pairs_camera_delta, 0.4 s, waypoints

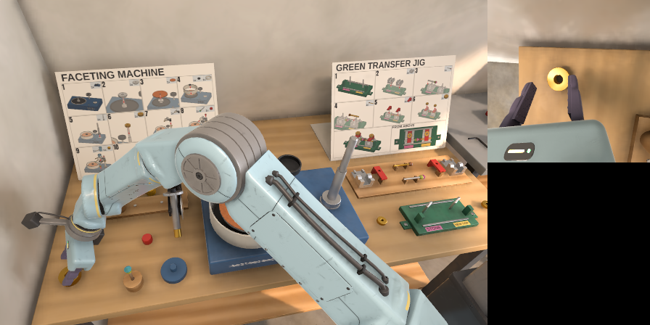R -389 206 676, -57 74 36, -43 -64 64, 54. Base. Camera 690, 4 -70 -71

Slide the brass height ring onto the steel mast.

position x=-4 y=+6 z=+6 rotation rx=+0.0 ry=-0.2 rz=+0.2 | base forward=+0 left=+0 turn_left=+0.0
